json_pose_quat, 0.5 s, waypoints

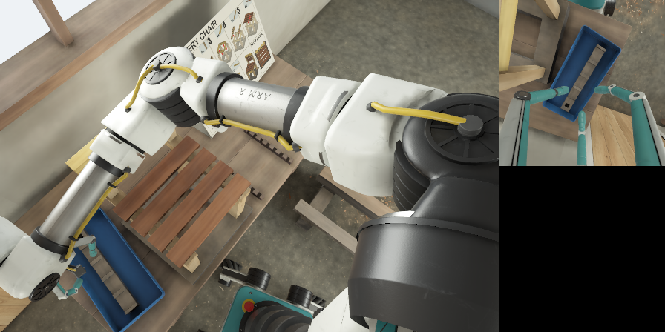R 524 24 149, 0 -3 -100, 44 90 -3, 60, tips 0 -37 199, 31 19 199, -32 18 199. Base. Camera 177 -18 966, 8 -39 -92, -93 -37 8
{"arm": {"position": [0.524, 0.024, 0.149], "rotation": [0.003, 0.225, 0.974, -0.017], "gripper": 0.060, "thumb": [0.000, -0.037, 0.199], "index": [0.031, 0.019, 0.199], "middle": [-0.032, 0.018, 0.199]}, "base": [0.000, 0.000, 0.000]}

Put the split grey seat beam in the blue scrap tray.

{"done": true}
